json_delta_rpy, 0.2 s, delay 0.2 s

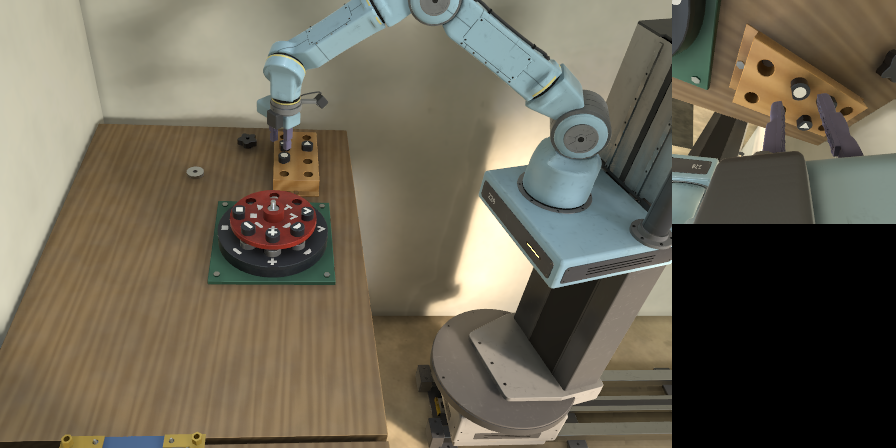R 623 -263 102, -1 0 -100, 48 -88 0, 34. Camera 926 880 880, -28 -71 -65, -95 30 7

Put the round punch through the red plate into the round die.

{"arm": {"position": {"x": -1.0, "y": -1.0, "z": -5.6}}}
